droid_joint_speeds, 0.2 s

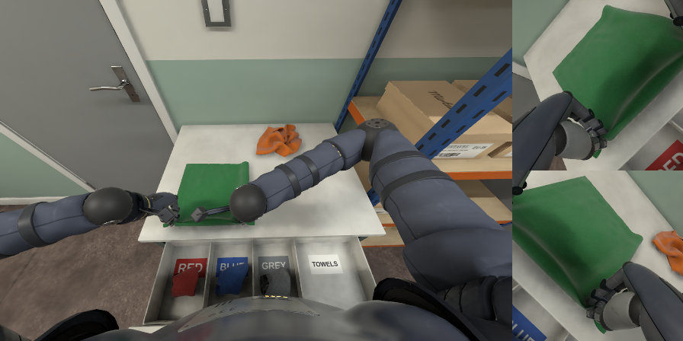R joints 81 15 -103 127 -130 90 -73, 339 19 841, -21 -4 -98, 97 14 -21, 0, tips 16 38 125, 22 53 126, 6 51 126, -12 47 121, -28 49 109. L joints 68 75 -91 141 47 -67 59, 353 233 841, -21 6 -98, -94 26 21, 0, tips 12 -39 125, 20 -52 126, 5 -52 126, -13 -47 121, -27 -49 110. Torso joints 651. Base. Head -5 52. Camera 125 -6 1356, 61 -5 -79, -9 -100 0

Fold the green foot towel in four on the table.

[-0.04, -0.01, -0.04, 0.01, -0.05, -0.01, 0.04, 1.00, 0.000, 0.000, 0.000, 0.000, 0.000, 0.000, 0.000, 0.000, 0.000, 0.000, 0.000, 0.000, 0.000, 0.000, 0.000, -0.04, -0.05, -0.03, -0.01, -0.05, -0.05, 0.04, 1.00, 0.000, 0.000, 0.000, 0.000, 0.000, 0.000, 0.000, 0.000, 0.000, 0.000, 0.000, 0.000, 0.000, 0.000, 0.000, 0.000, 0.000, 0.000, 0.00, 0.00, 0.00]
